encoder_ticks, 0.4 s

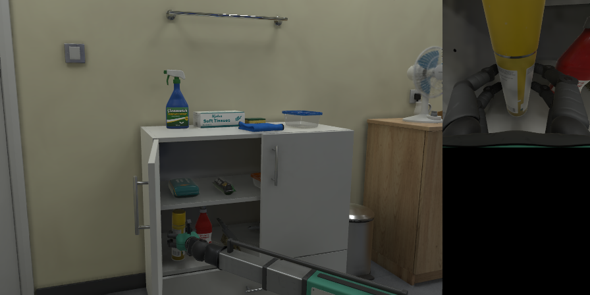R joints 55 116 160 -73 -28 165, 515 -862 424, 14 -98 -13, -99 -14 0, 49, tips 19 -32 146, 18 33 146, -18 33 146, -18 -33 146. Torso joints 127. Camera 812 631 1048, -31 -94 -16, -95 31 0
2676,116,160,1214,1731,3928,49,19,-32,146,18,33,146,-18,33,146,-18,-33,146,127

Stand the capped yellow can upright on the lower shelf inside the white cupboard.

2686,128,171,1286,1730,3860,34,19,-10,139,18,0,134,-18,-2,133,-18,1,133,127
